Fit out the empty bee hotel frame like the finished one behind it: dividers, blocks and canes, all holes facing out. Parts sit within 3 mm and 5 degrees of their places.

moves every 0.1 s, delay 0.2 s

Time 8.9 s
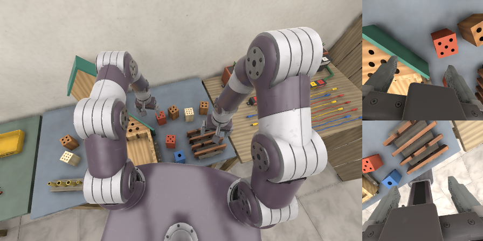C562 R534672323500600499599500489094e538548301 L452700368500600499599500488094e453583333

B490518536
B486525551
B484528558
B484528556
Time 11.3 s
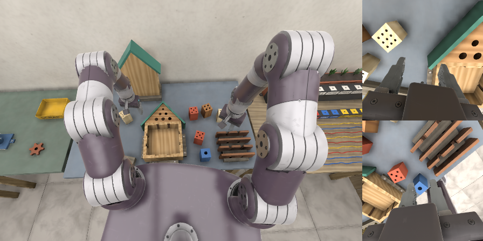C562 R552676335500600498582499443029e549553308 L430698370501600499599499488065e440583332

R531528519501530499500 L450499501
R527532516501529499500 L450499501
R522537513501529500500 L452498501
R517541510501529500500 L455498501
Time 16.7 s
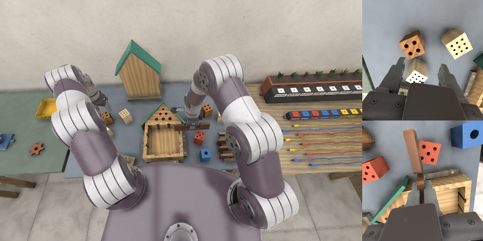C562 R509697346504600499505499400011e519576318 L390698372500600499599500488065e416592328

R445505497501500500500
R448508497
R454512497
R472516498
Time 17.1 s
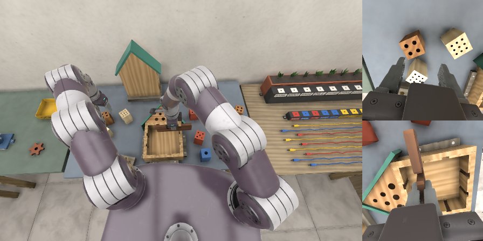C562 R485698346505600500505499400011e505583314 L390698372500600499599500488065e416592328

R490517499
R499510499
hold
hold
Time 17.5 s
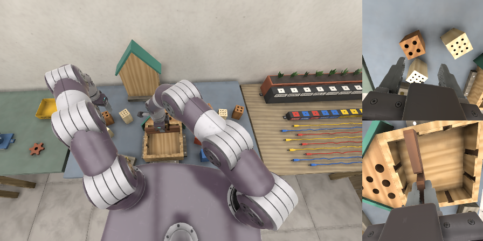C562 R473705346505600500505500400011e498592312 L390698372500600499599499488065e416592328

hold
hold
hold
hold
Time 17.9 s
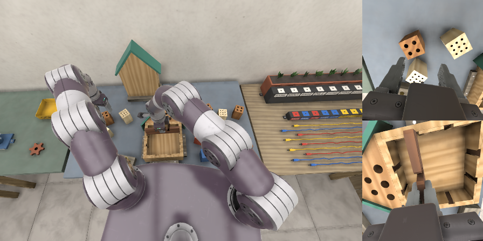C562 R473705346504600500505500400011e498593312 L390698372500600499599499488065e416592328

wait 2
R502499498
R502500498499499500500
R501503498
R500505499500500500500
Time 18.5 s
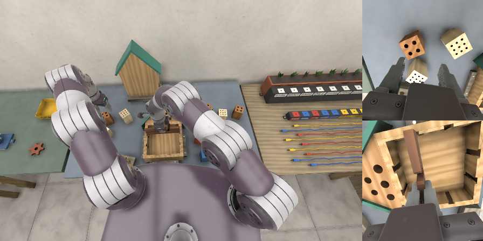C562 R473706345504600500505500400011e498593312 L390698372500600499599499488065e416592328

R499505499
R499503499501500501500
R500502499500500502500
R501502499500500503500
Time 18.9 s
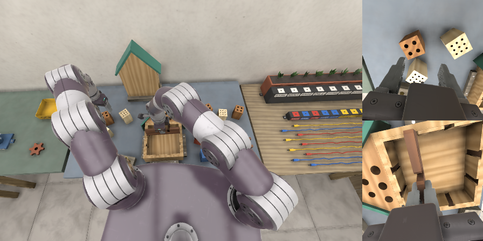C562 R473708345505600499505499400011e498595313 L390698372500600499599499488065e416592328

R502502499500500503500
R503502499500500502500
hold
hold
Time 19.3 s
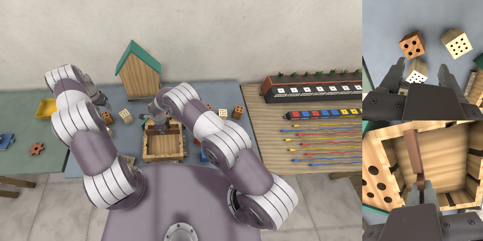C562 R472709345501600499505499400011e498595313 L390698372500600499599499488065e416592328

hold
R501505499
R501512499
R501519499
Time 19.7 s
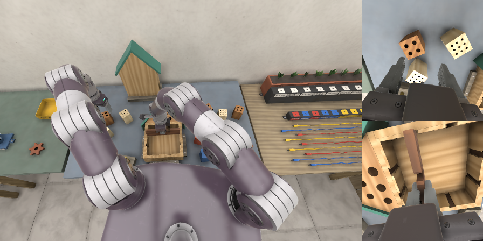C562 R473710345500600499505499400011e499596314 L390698372500600499599499488065e416592328

R501523499
R501520499
R501514499
R501508499
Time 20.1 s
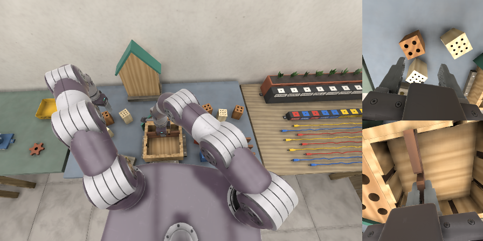C562 R473719345501600499505499400011e498603314 L390698372500600499599499488065e416592328

R501504499
hold
hold
R501499499500500500513
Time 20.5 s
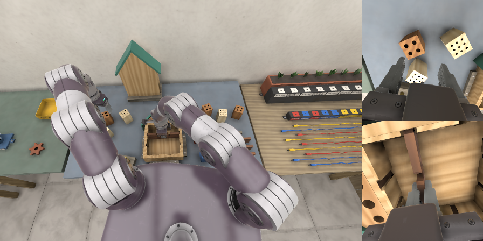C562 R473723345500600499505499400011e498608315 L390698372500600499599499488065e416592328

hold
hold
hold
R501497498
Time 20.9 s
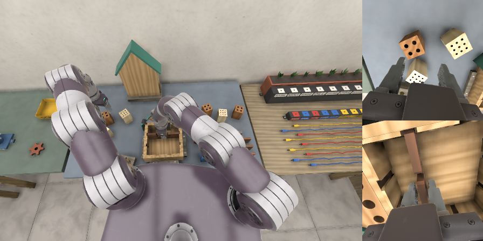C562 R473723345501600499505499400024e498608315 L390698372500600499599499488065e416592328

R501488498
R502477498
R509467497
R519462496500500500505
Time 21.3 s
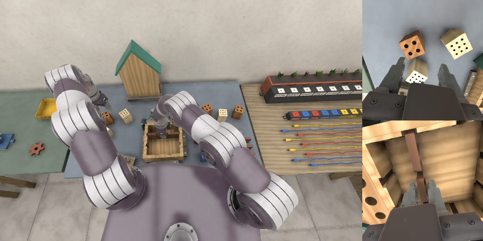C562 R473719345500600499505499400024e498606314 L390698372500600499599499488065e416592328

R534469494
R546480491
R552488489
R554491489
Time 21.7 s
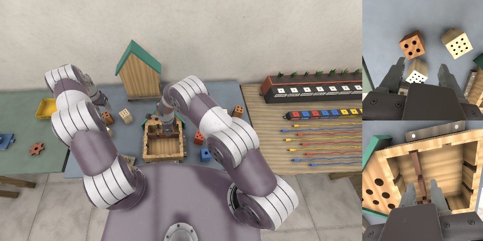C562 R483706343500600500505500400029e503590314 L390698372501600499599499488065e416592328

R554493489
R554495489
R554497489
R555497489
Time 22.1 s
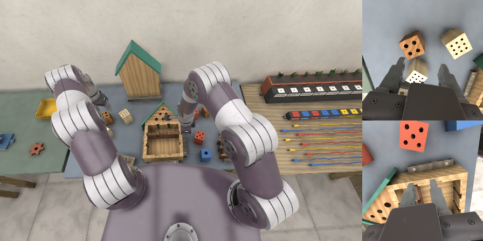C562 R505702339499600499505499400029e515580317 L390698372501600499599499488065e416592328

R555498489
R554499489
R554500489
R555501489
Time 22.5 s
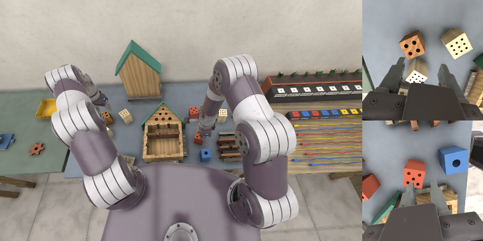C562 R528701335499600499505499400029e530576319 L390698372500600499599499488065e415592328

R555502488
R554503488
R554505489
R553507489
